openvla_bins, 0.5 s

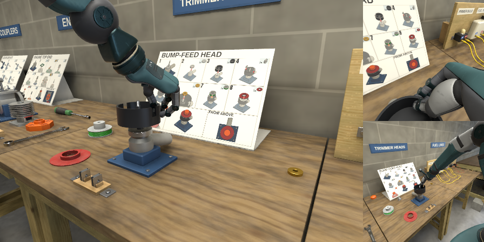R -52 -29 553, -11 66 75, 99 12 4, 0, tips 16 40 125, 22 51 126, 4 54 125. Base. Camera 263, -2 -96 -29

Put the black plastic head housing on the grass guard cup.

128 138 131 127 128 129 0 128 128 128 128 128 128 128 128 128 128 128 128
